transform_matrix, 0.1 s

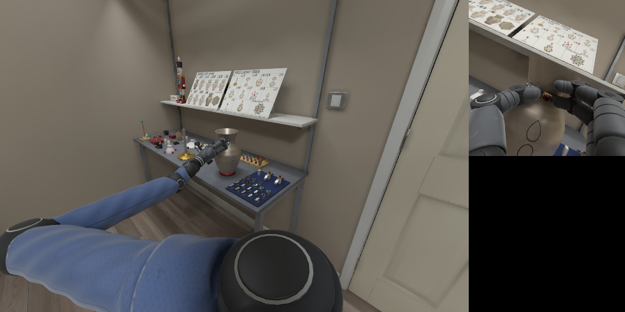R 450 -989 970, -25 -93 27, -86 34 38, 21, tips 0 -22 159, 15 21 160, -15 21 160. Base. Head -72 22. Camera 84 -93 1285, 28 -88 -38, -95 -31 0
matrix: 0.444 -0.859 -0.253 0.450 0.135 0.343 -0.930 -0.989 0.886 0.379 0.268 0.970; gripper: 0.021; thumb: 0.000 -0.022 0.159; index: 0.015 0.021 0.160; middle: -0.015 0.021 0.160
base: 0.000 0.000 0.000
head: -1.260 0.390

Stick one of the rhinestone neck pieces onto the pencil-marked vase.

matrix: 0.442 -0.859 -0.257 0.452 0.138 0.348 -0.927 -0.986 0.886 0.375 0.273 0.968; index: 0.015 0.020 0.160; middle: -0.015 0.022 0.160
head: -1.258 0.390
